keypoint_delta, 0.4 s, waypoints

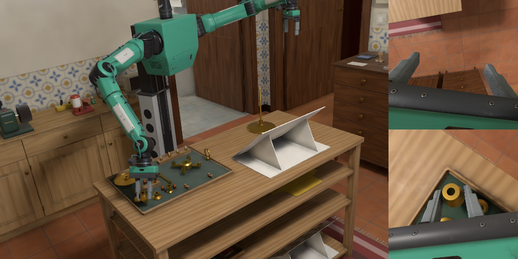R -292 845 1316, -7 89 -46, -98 2 19, 36. L 521 417 2247, 0 100 1, -28 -1 96, 110. Base. Camera 902, -4 40 92, 99 10 0

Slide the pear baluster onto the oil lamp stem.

R518492489418506531497505536 L500501500501499500501499500 B500500500
